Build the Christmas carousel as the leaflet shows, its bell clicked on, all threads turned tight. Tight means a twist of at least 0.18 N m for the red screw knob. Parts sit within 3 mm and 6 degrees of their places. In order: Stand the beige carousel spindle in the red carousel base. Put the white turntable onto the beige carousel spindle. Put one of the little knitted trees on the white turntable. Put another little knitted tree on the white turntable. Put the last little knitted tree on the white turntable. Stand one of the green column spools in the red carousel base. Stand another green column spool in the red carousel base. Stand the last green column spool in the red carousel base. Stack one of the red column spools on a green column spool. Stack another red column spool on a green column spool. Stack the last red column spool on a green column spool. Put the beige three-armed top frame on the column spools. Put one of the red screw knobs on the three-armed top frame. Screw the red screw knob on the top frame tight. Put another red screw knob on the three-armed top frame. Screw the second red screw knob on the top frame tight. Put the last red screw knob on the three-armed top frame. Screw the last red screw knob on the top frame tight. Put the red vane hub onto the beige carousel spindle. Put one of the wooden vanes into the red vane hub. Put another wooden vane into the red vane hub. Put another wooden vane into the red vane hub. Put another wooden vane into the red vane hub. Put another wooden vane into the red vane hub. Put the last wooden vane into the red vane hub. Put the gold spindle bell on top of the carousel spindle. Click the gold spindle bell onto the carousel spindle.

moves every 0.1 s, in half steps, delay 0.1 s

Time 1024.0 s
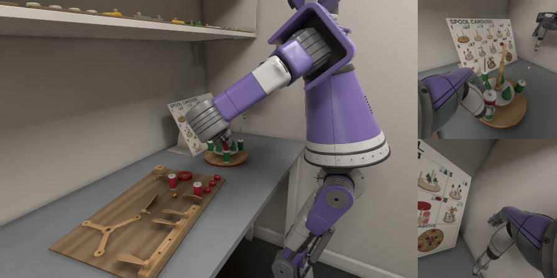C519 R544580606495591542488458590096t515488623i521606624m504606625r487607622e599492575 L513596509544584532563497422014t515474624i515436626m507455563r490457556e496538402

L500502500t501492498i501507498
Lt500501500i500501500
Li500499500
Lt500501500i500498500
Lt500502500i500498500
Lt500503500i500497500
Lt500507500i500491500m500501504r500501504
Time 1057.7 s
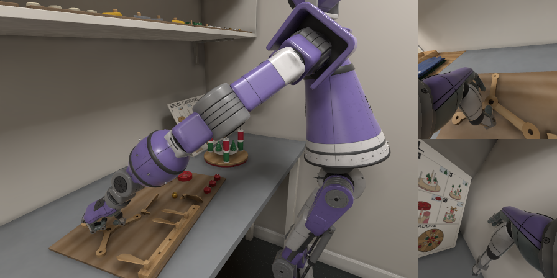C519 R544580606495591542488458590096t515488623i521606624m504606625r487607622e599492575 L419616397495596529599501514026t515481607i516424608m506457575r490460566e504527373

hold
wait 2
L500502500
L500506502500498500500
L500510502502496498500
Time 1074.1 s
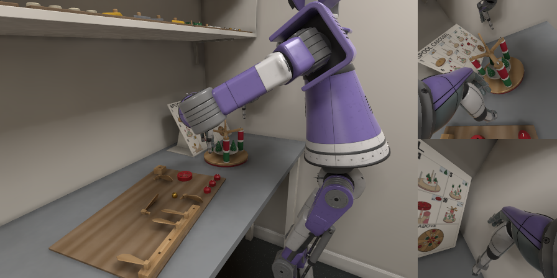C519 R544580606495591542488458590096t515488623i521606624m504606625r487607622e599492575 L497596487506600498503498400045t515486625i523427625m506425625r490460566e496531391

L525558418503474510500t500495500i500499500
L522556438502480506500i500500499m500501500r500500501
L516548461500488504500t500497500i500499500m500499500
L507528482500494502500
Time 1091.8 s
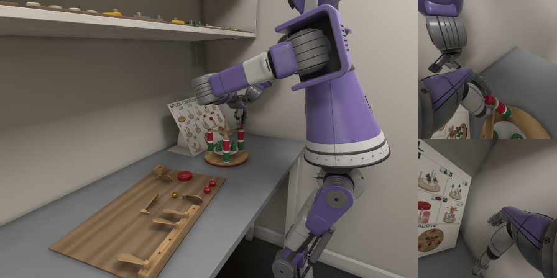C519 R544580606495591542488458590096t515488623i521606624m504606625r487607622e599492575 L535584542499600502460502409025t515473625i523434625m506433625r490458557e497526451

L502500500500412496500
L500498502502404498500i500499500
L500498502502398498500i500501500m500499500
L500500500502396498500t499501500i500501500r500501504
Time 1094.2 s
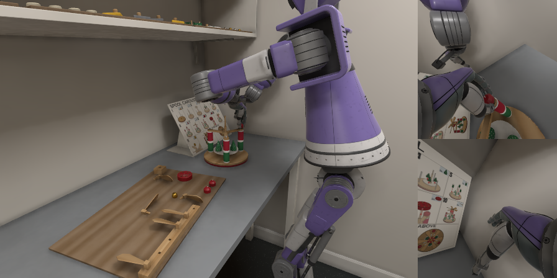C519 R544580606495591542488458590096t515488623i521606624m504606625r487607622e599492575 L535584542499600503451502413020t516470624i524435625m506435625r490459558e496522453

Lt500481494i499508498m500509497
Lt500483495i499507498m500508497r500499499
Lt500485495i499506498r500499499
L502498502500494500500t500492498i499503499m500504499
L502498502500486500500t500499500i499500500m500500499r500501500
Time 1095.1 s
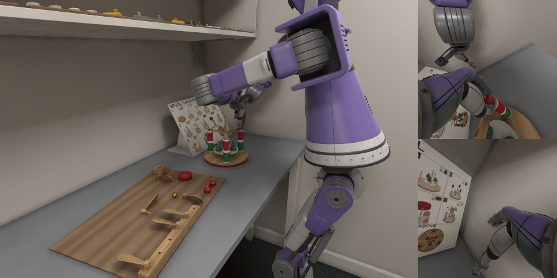C519 R544580606495591542488458590096t515488623i521606624m504606625r487607622e599491575 L535583542500600502482502402025t515473624i524434625m506433625r490458557e498530450

L500500500502410498500i500499500m500499500
L500500502502410498500t500502500i500501500r500500501e542540533
L500500502502408498500i499500500r500501505
L500500500500410500500t499502501i500499501m500499500r500501505e554520555
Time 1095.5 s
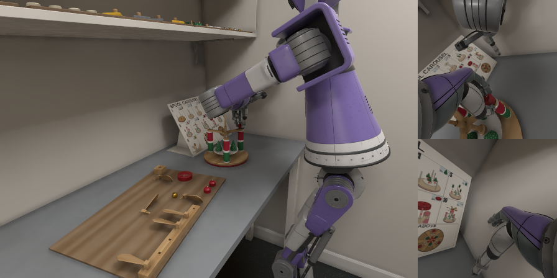C519 R544580606495591542488458590096t515488623i521606624m504606625r487607622e599492575 L535583543501600503548503412028t516474623i524432625m506432625r490459557e507539456

L502500500498428500500r500501505
L500500500498466502500r500500504
L500500498r500500503
Lr500500502
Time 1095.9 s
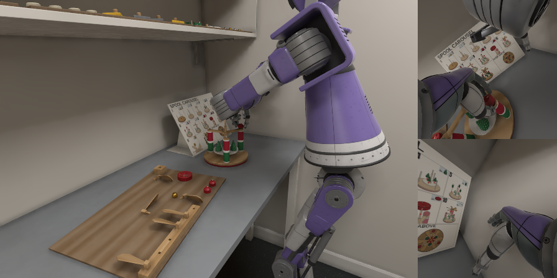C519 R544580606495591542488458590096t515488623i521606624m504606625r487607622e599492575 L535583543500600503579502439030t515476624i524431626m506431625r490460564e513541462

L500500500500500500500
L500500500500502500500t500495500i500505500m500504500r500500501
L500500500500506500500
L500500500500510500500m500504500
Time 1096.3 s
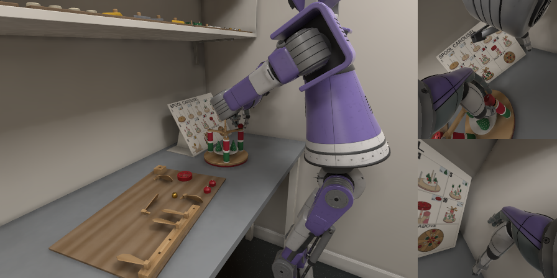C519 R544580606495591542488458590096t515488623i521606624m504606625r487607622e599492575 L535583542500600503578502438026t515474624i524434626m506433625r490460566e512541462

L500500500500514500500t500493498i499504498m500502499
L500500500500534502500t501485496i498508498m500505498r500500497e473486480
L500500500500566502500t501482494i498509497m500507497
L498500500500586502500r500500497
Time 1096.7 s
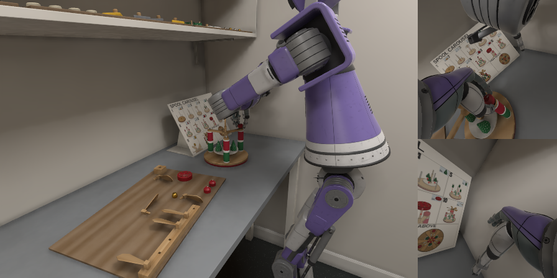C519 R544580606495591542488458590096t515488623i521606624m504606625r487607622e599492575 L535583543499600503563503423021t515471624i524436625m506434625r490460564e507538457

L498500500500592502500t501483495i499510497m500508497r500500497e447458457
L500500500500592502500
L500500500498592502500r500500497
L500500498498590500500t500484496i499509498m500507498r500499497
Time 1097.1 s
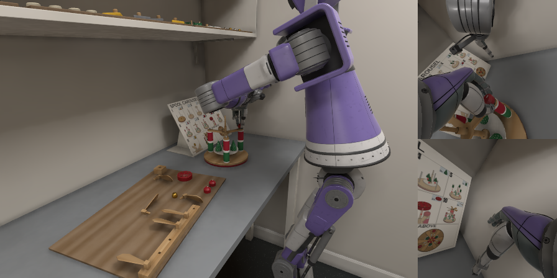C519 R544580606495591542488458590096t515488623i521606624m504606625r487607622e599492575 L535584542499600503499503400021t515471624i524436625m506435624r490460561e497528451

L500500500500582500500t501485496i499508498m500506498
L498500500500578502500t501487496r500499497
L498500500500576502500t500488497i499506498m500505498r500499498
L498500502500574500500t500491498i499505499m500504499
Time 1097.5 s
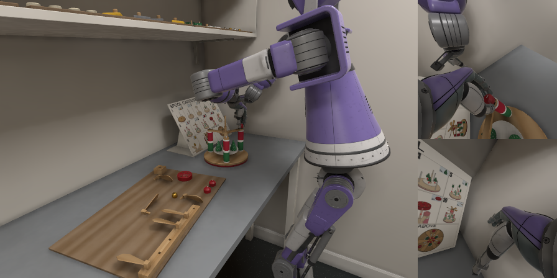C519 R544580606495591542488458590096t515488623i521606624m504606625r487607622e599492575 L535583542499600502441501419021t516471624i524436625m506435625r490458557e497522455

L500500502500582502500t499492498r500499499
L500500500500588502500t499492498i499505499m500503499r500499499
L502500500500564502500t499493498i499504499
L502500500500528500500t499494498m500502499
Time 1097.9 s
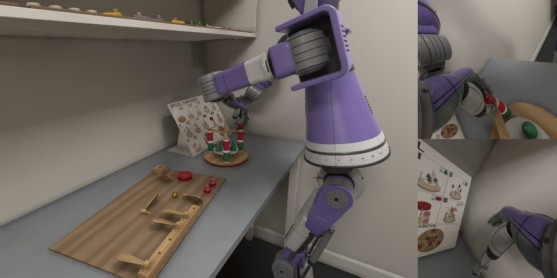C519 R544580606495591542488458590096t515488623i521606624m504606625r487607622e599492575 L535583542500600503406501466022t515472624i524436626m506435625r490457556e505525465

Li499503499r500500501
Lt499492498
Lt500491498i499504499m500503499
L500500502500494502500t500496500i500502500m500501500
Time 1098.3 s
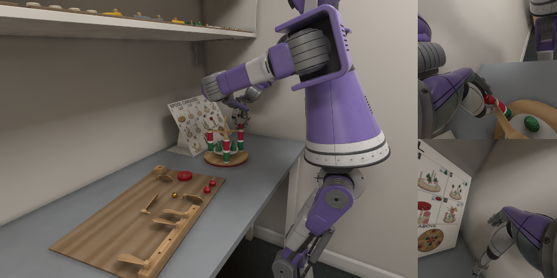C519 R544580606495591542488458590096t515488623i521606624m504606625r487607622e599492575 L535583542501600503404501472022t515472624i524436625m506435625r490457556e506525466

L500500502500482502500t500501500i501500500m500499500r500500499
L500500500500456500500t500501500i500499500e472494468
L498502500500428498500t500501500i500498500m500498500
L498500498500418496500t500502500i499497500m500497500
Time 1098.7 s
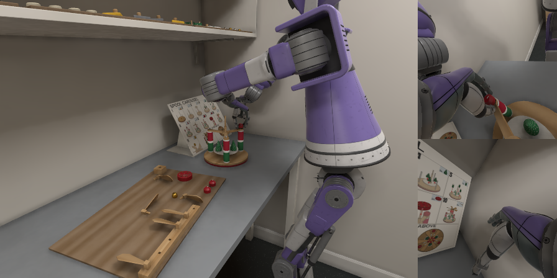C519 R544580606495591542488458590096t515488623i521606624m504606625r487607622e599492575 L535583543499600503413500450025t515474625i524435626m506434625r490457556e500524459

L500500498502422496500m500498500
L502500500502424496500i500498500e478490471
L502500500500424496500
L502500500500426498500i500498500r500501503
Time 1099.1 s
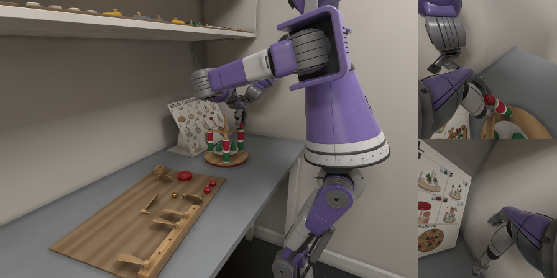C519 R544580606495591542488458590096t515488623i521606624m504606625r487607622e599492575 L535584542500600503456502410029t515476625i524432626m506432625r490457556e495522452

L500500500502420498500r500503506
L500500502502412498500m500499501r500503507
L500500502500408498500r500501506
L498500502500406498500m500499500r500500504
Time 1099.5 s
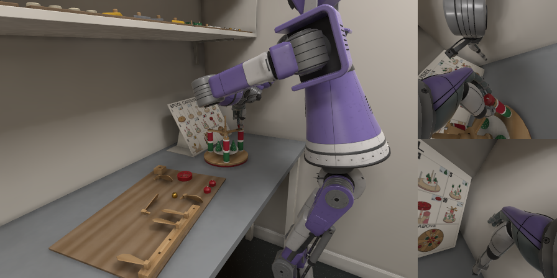C519 R544580606495591542488458590096t515488623i521606624m504606625r487607622e599492575 L535583542500600503517503401031t515476625i524430626m506431625r490460562e500531453

L498500502500406498500r500500503
L500502500500406498500e561532552
L502502500500434500500
L500500500498472500500
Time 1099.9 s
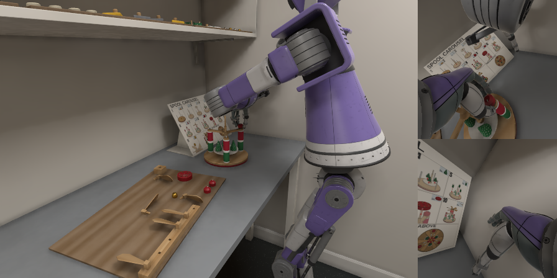C519 R544580606495591542488458590096t515488623i521606624m504606625r487607622e599492575 L535583543500600504574503433031t515476625i524430626m506430625r490460566e511538462

hold
hold
L500502500500504502500t500498500i500502500m500501500
L502502500500508502500t500495500i500506500m500505500
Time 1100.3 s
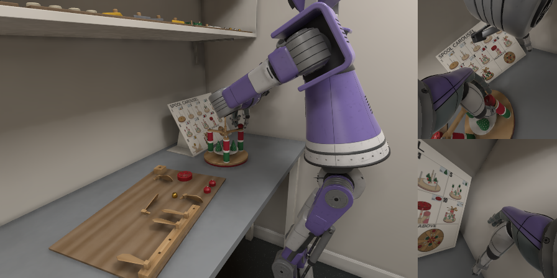C519 R544580606495591542488458590096t515488623i521606624m504606625r487607622e599492575 L535583543500600503579502438031t515476625i524430626m506430625r490460566e511538463

L500500500500514500500t500495500
L500500500500522500500t500498500i500502500m500501500
L500500498498548502500t501493498i499503499m500501499r500500499
L500500498498576502500t501487496i499505498m500504498r500500497e449470459
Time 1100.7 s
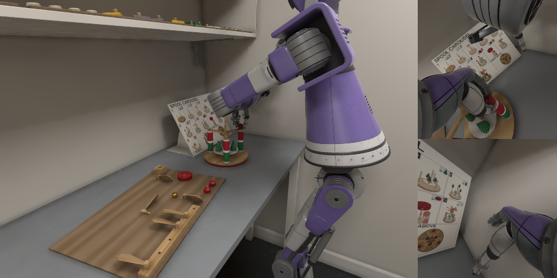C519 R544580606495591542488458590096t515488623i521606624m504606625r487607622e599492575 L535584543500600503568503427024t515473625i524435626m506433625r490460566e507537459

L498500498500586502500t501486496i499506498m500505498
L498500500500590502500t500486496i499507498m500506498r500500497
L498500500500588502500t499485495i499509497r500500497e462448476
L500500500500588500500t499484495m500506497
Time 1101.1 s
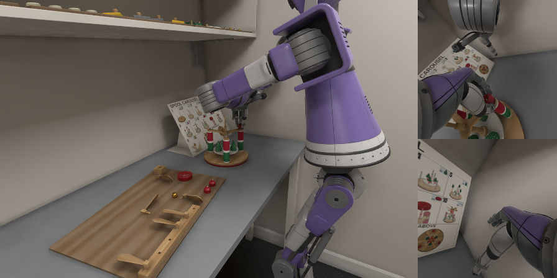C519 R544580606495591542488458590096t515488623i521606624m504606625r487607622e599492575 L535584542499600502509503400021t516471624i523435625m506434625r490460562e498528452

L498500500500582500500t499483495i499510497m500507497r500499497
L498500500500574502500t500483495m500508498r500499497
L498498502500554500500t500482494
L498498502500528500500m500508497r500499498
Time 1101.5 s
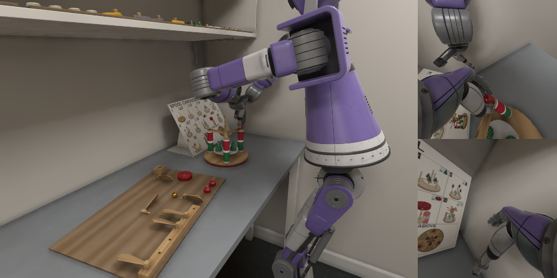C519 R544580606495591542488458590096t515488623i521606624m504606625r487607622e599492575 L535584542499600503453502412020t515470624i524436625m506435625r490459558e496520454

Lt500483495i498508498m500507497r500499498
Lt500485496
Lt499486496i499507498m500506498r500499499
L500498502500494498500t500493498i500504499m500503499
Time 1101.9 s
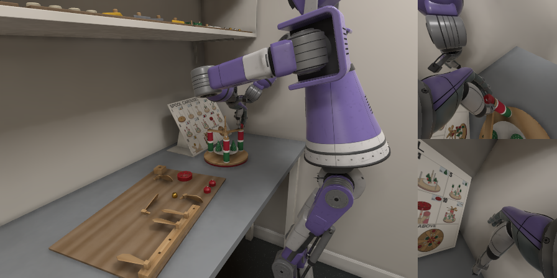C519 R544580606495591542488458590096t515488623i521606624m504606625r487607622e599492575 L535584542499600503447502415021t516471624i524436625m506435625r490458556e496520454

L500498502502486498500t500499500i501500500m499500500r500500501
L500500500500468500500t500501500i500499500m500499500r500501501e499514488
L500500498498442498500t500501500i500498500m500498500e505544482
L502502500500424498500t500501500i499498500m500498500
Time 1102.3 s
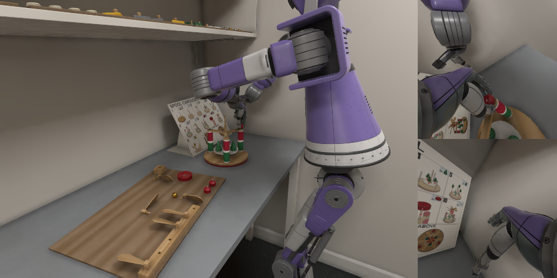C519 R544580606495591542488458590096t515488623i521606624m504606625r487607622e599492575 L535583542500600502470502405025t515473624i524434625m506433625r490458557e496524451

L500502500502414498500t500502500i500498500m500498500
L500498502502412498500i500498500
L500498502500414498500m500500499
L502500500500410498500m500501500r500501503
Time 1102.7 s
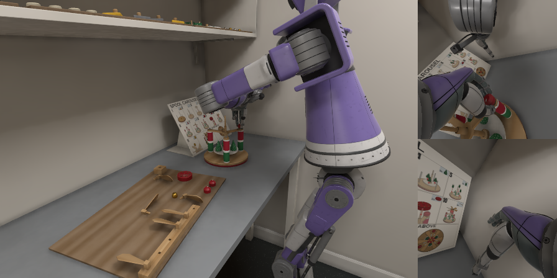C519 R544580606495591542488458590096t515488623i521606624m504606625r487607622e599492575 L534583543501600503533503406028t515474624i524432625m506431625r490458557e502535453

L502502500500410498500t500501500m500500501r500501505
L502500500500428500500m500499501r500501506e549520543
L504500498498460502500
L502502498i499499500r500500503
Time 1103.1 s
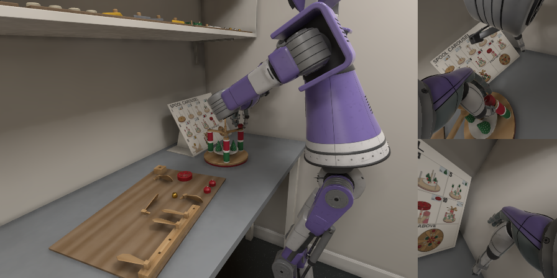C519 R544580606495591542488458590096t515488623i521606624m504606625r487607622e599491575 L535583543500600504575503434029t515475624i524431625m506431626r490460563e511540461

Lr500500502
L500500500500500500500r500500502
hold
Lr500500501
L500502500500502500500t500496500i500505500m500505500
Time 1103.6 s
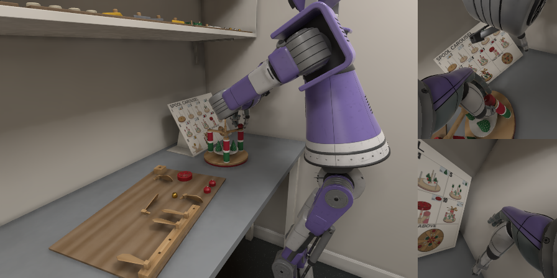C519 R544580606495591542488458590096t515488623i521606624m504606625r487607622e599492575 L535583543500600503576503435030t515475624i523430625m506431626r490460566e511540461

L500502500500506500500t500495500
L500500500500510500500t500499500i500501500m500501500
L500500500500514500500t501491498i500503499m500504498r500500499
L500500500500530500500t501483495i499507498m500508497r500500497
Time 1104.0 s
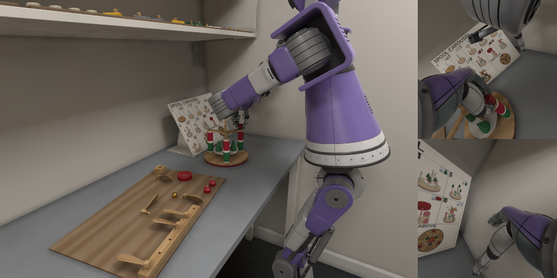C519 R544580606495591542488458590096t515488623i521606624m504606625r487607622e599492575 L535584543500600503571503429024t515473624i523434625m506434625r490460566e510540460

L500500500498560502500t502479493i499510497m500510496
L500500500498586504500r500500497e447464459
L500500500500594502500t501481494i499510497m499510496r500500497
L500498500500594500500t500481494
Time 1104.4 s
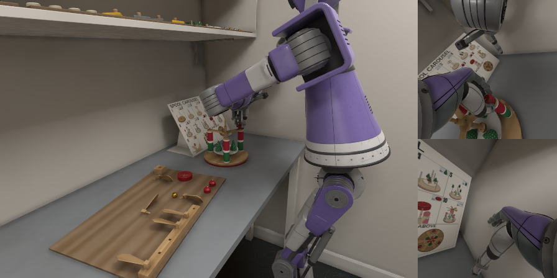C519 R544580606495591542488458590096t515488623i521606624m504606625r487607622e599492575 L535584542499600502521503402020t516470624i524435625m506435625r490460562e501533453

L500500500500592500500t500482495i499509498r500500497
L500500500500584502500t500483495i499508498m500509497r500499497
L500500500500578502500t500484495m501508497
L500500500500576500500t499486496i499507498r500499498
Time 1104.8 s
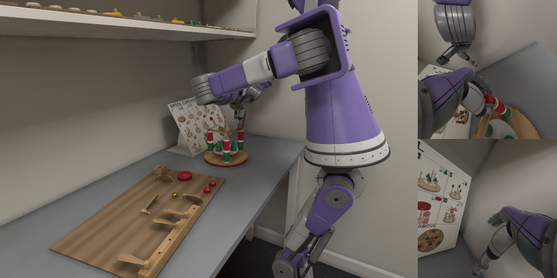C519 R544580606495591542488458590096t515488623i521606624m504606625r487607622e599492575 L535584542499600503457502410020t516470624i524435625m506435625r490459558e496523452

L500498500500560500500t499488497i499506499m500506498r500499498
L502498500500532500500t499489497
Lt499490497i499505498r500499499
Lt499491497i499504498m500505498r500499499
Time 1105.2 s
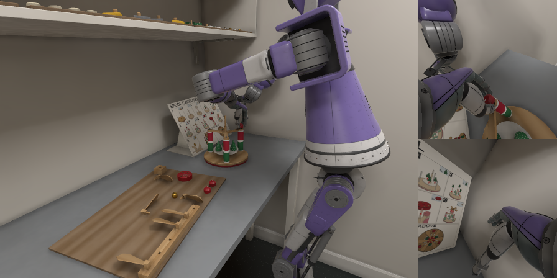C519 R544580606495591542488458590096t515488623i521606624m504606625r487607622e599492575 L535584542500600503434502425021t515471624i524436625m506435625r490458556e497523455

Lt499492498i499503499m501504499
L500500500500496500500t500495499i500502500m500502499
L500498500502488500500t500499500i500500501m500501500r500501501
L500500500500470500500t500501500i500499500m499499500
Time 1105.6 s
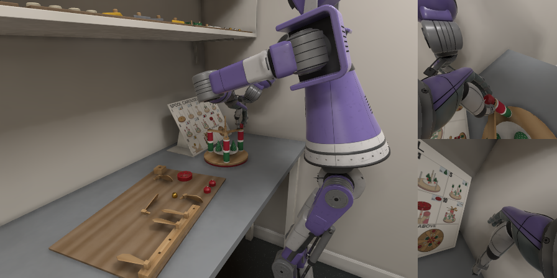C519 R544580606495591542488458590096t515488623i521606624m504606625r487607622e599492575 L535583542500600503438502422023t515472624i524435625m506434625r490457556e497523454

L500500500500448498500i500498500m500499500e491498487
L500502500500432498500t501502500i500498500m500498500
L502502500500420498500t501502500i500497500m500497500
L502500500500414498500
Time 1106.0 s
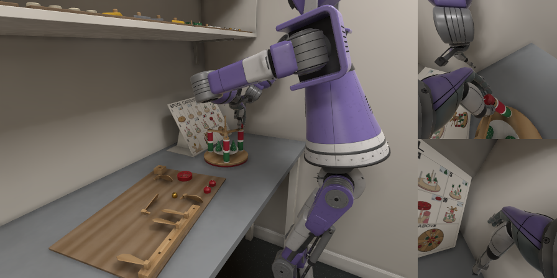C519 R544580606495591542488458590096t515488623i521606624m504606625r487607622e599492575 L535584542499600502481502402027t515474624i524433626m506432626r490458557e496525451

L500498502502408498500r500500501
L500498502502400498500t500501500r500501505
L500500502502398498500r500502506
L500500502500398498500m501500500r500501506e562536554
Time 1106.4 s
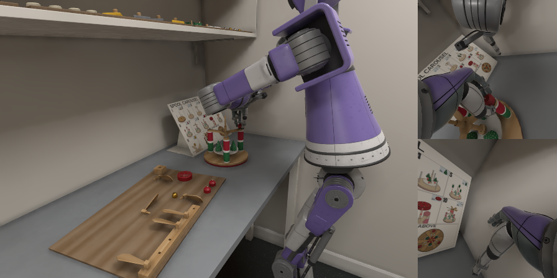C519 R544580606495591542488458590096t515488623i521606624m504606625r487607622e599492575 L535583543500600504551503414030t516475624i524431625m506431626r490459561e505537456

L500500500500422498500r500500504
L502500500498462500500r500500503
hold
hold
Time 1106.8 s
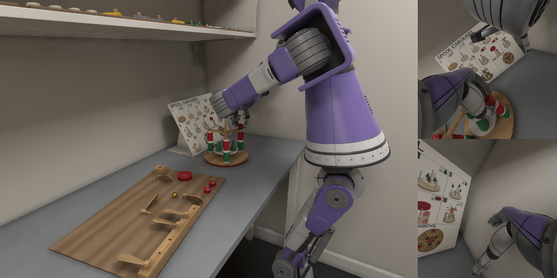C519 R544580606495591542488458590096t515488623i521606624m504606625r487607622e599492575 L535583543500600503578502437030t515476624i524431625m507431626r490460565e512539462

L500502498500500500500
hold
L500500500
L500500500500502500500t500495500i500505500m500505500
L500500500500506500500
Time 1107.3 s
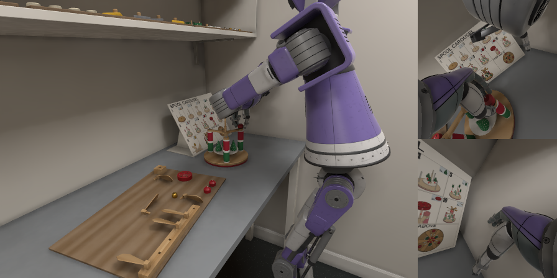C519 R544580606495591542488458590096t515488623i521606624m504606625r487607622e599492575 L535584543500600503578502437030t515476624i524431625m507431626r490460566e512540462

L500500500500510502500t500499500i500501500m500501500
L500500500500514502500t500492498i499503499m500503498
L500500500500534500500t501484496i499507498m499507497r500500497
L500500500498568502500t501480494i499510497m499510496e454474463
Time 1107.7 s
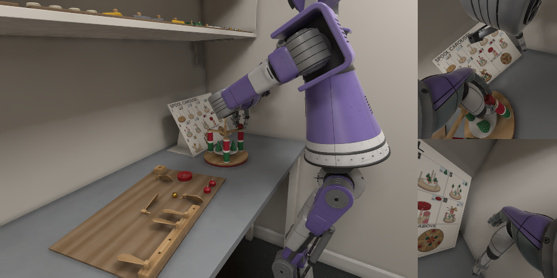C519 R544580606495591542488458590096t515488623i521606624m504606625r487607622e599492575 L535584543500600503570503429023t516472624i524435625m506434625r490460565e509539460

L500500500498590502500t501480493r500500497
L498500500500596502500t501481494i498510498m500510497r500500497
L498500500500594502500t500483495i498508498e458450471
L500500500500592502500m500509497r500500497
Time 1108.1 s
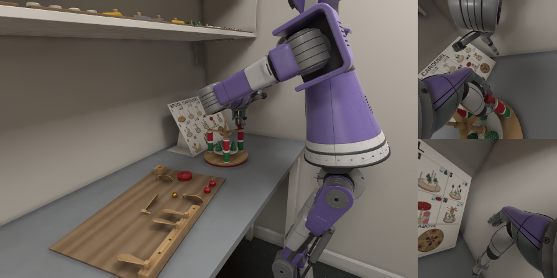C519 R544580606495591542488458590096t515488623i521606624m504606625r487607622e599492575 L535584542499600502512503401020t516470624i524436625m506435625r490460561e498529452

L500500500500586500500t499487496i499506498m501506498r500499497
L498500500500580500500t499489497i499505498m501505498
L498500502500576502500t499492498i499503499m501504499r500499498
L500500502500552500500r500499498
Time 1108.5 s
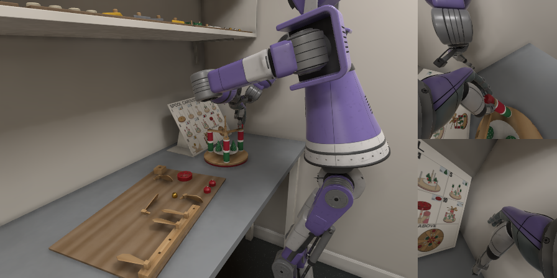C519 R544580606495591542488458590096t515488623i521606624m504606625r487607622e599492575 L535584542499600503451502413021t516471624i524436625m506435625r490459558e496521454

L500500502500520498500
Lr500499499
L500500502500500500500r500499499
Lt498492498i500503499
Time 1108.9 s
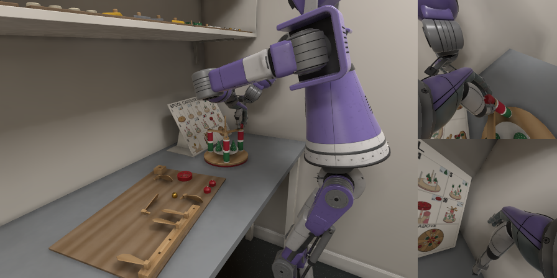C519 R544580606495591542488458590096t515488623i521606624m504606625r487607622e599492575 L535584543500600503437502422021t516472624i523436625m506435625r490457556e497522455

L500500502500494500500t499496499i500501499m500502499
L500500502500484500500t500501500i500499500m500499500r500501501
L500500500500462500500e495510486
L502500500500440498500t500501500i500498500m500498500e502542476
